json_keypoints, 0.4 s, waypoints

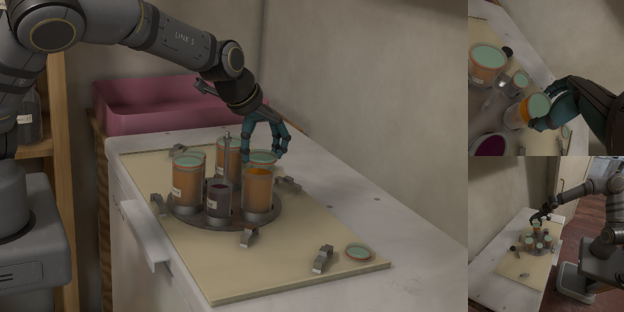R 540 -10 137, 0 0 -100, 99 16 0, 53, tips 13 6 105, 18 72 105, 3 73 105. Base. Camera 71 -927 562, 38 84 -39, 92 -39 5
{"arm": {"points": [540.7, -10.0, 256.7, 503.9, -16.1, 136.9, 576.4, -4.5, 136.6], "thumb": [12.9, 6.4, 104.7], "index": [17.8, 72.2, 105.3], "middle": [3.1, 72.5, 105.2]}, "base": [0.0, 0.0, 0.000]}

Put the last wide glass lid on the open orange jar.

{"arm": {"points": [538.9, -7.8, 240.4, 509.6, -12.9, 120.5, 567.3, -3.6, 120.3], "thumb": [12.9, 24.4, 102.7], "index": [17.1, 60.0, 104.4], "middle": [3.5, 67.1, 104.0]}, "base": [0.0, -0.1, 0.000]}
